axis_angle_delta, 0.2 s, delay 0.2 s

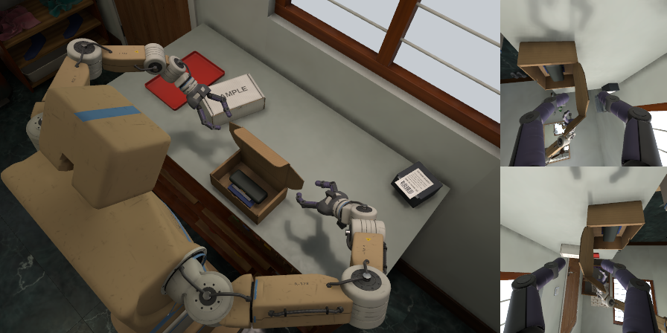R 487 -209 199, 20 78 -59, -97 22 -4, 56, tips 0 -37 146, 0 36 147. L 496 183 190, 19 -76 -62, 98 15 12, 45, tips 0 31 146, 0 -31 146. Base. Camera -52 -430 1227, 39 34 -85, 69 -73 2

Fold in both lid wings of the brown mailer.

right position: 0.3 1.3 -1.2; rotation: -0.59 -0.75 0.30 5.2; gripper: 5.6; thumb: 0.0 -0.1 0.1; index: 0.0 0.1 0.0
left position: 0.1 0.1 -0.1; rotation: 0.51 0.86 0.11 0.1; gripper: 4.5; thumb: 0.0 0.0 0.0; index: 0.0 -0.1 0.0
base: 0.0 0.0 0.0
